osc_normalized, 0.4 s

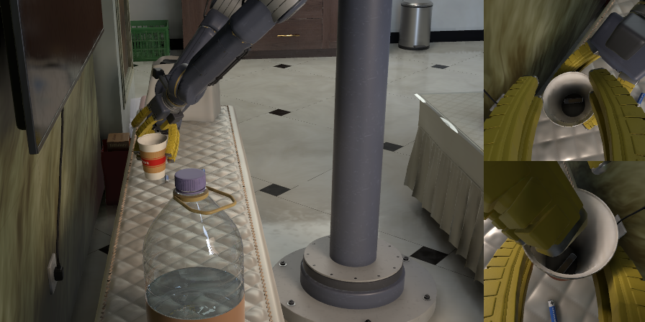R 607 -113 108, 49 64 -59, 79 -61 0, 71. L 616 -109 201, 23 -73 -65, -95 -30 0, 59. Camera 1168 1697 821, -39 -85 -36, -91 42 -1

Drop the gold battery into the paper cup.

[-0.001, -0.001, -0.020, 0.000, 0.000, 0.000, -0.24, -0.009, 0.025, 0.003, 0.000, 0.000, 0.000, -0.06]
